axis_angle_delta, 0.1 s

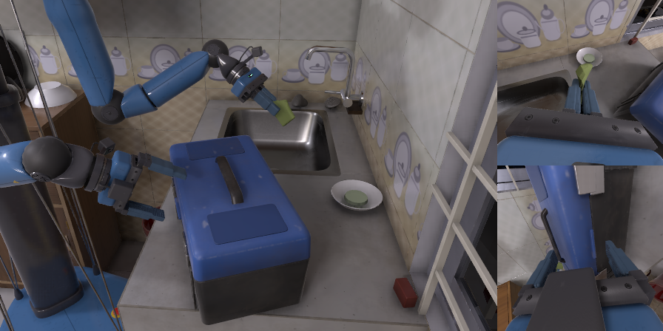R 514 195 170, 37 78 -50, -21 -46 -87, 94. L 394 603 201, 76 33 -57, 32 -94 -11, 8. Camera 1089 -86 616, -65 55 -52, 65 76 0

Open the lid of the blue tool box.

right position: 0.0 0.0 0.0
left position: -3.5 -4.3 0.6; rotation: -0.36 0.92 -0.14 3.6; gripper: 0.6
